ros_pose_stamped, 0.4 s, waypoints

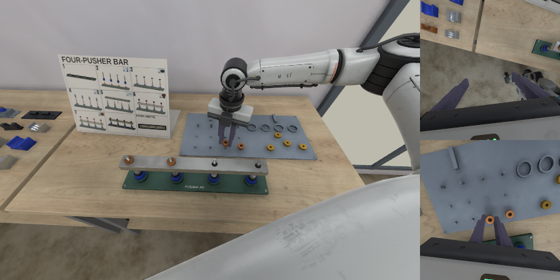R 460 -206 43, 0 0 -100, -67 -74 0, 25. L 392 442 257, 0 0 -100, 0 -100 0, 128. Base. Head -20 50. Camera 143 -27 480, 60 -22 -77, -34 -94 0
right_pose: {position: {x: 0.4600, y: -0.2057, z: 0.0434}, orientation: {x: -0.933, y: 0.360, z: 0.000, w: 0.001}}
right_gripper: {position: 0.0246}
left_pose: {position: {x: 0.3919, y: 0.4422, z: 0.2565}, orientation: {x: 1.000, y: 0.000, z: 0.000, w: 0.000}}
left_gripper: {position: 0.1280}
base: {forward: 0.0000, left: 0.0000, turn_left: 0.000}
head: {pan: -0.349, tilt: 0.871}

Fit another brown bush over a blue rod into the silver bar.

right_pose: {position: {x: 0.3963, y: -0.1717, z: 0.1828}, orientation: {x: -0.933, y: 0.361, z: 0.000, w: 0.000}}
right_gripper: {position: 0.0000}
left_pose: {position: {x: 0.3914, y: 0.4425, z: 0.2567}, orientation: {x: 1.000, y: 0.000, z: 0.000, w: 0.000}}
head: {pan: -0.347, tilt: 0.871}
